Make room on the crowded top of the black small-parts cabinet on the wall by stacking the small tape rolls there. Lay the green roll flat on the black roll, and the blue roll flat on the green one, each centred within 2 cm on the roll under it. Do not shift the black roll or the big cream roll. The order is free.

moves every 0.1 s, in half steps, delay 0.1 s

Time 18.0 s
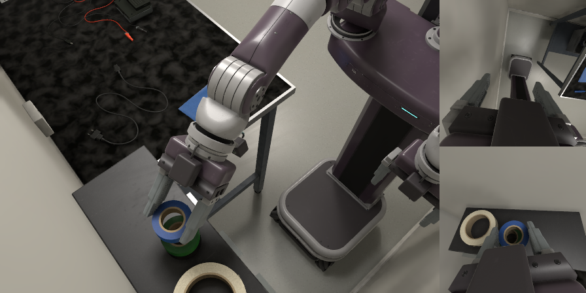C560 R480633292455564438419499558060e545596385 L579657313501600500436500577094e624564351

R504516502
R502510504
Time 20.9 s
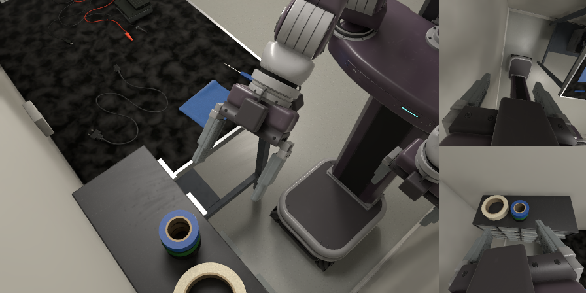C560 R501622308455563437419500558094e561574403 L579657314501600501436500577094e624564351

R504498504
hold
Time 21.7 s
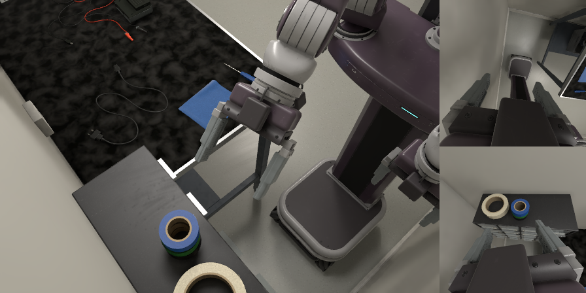C560 R502622308455564438419500558094e562574403 L579657313501600501436500577094e624564351

hold
hold
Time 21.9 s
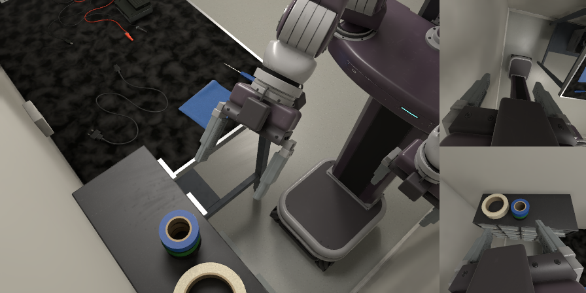C560 R502622308455564438419500558094e562574403 L579657313501600501436500577094e624564351

hold
hold
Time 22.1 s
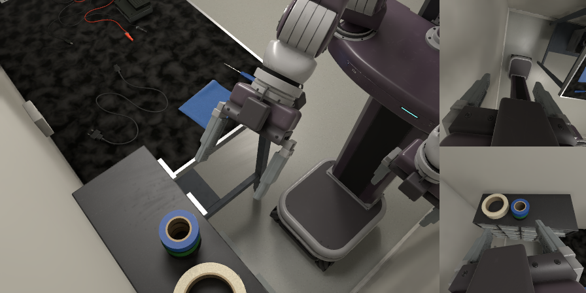C560 R502622308455564438419500558094e562574403 L579657313501600501436500577094e624564351

done
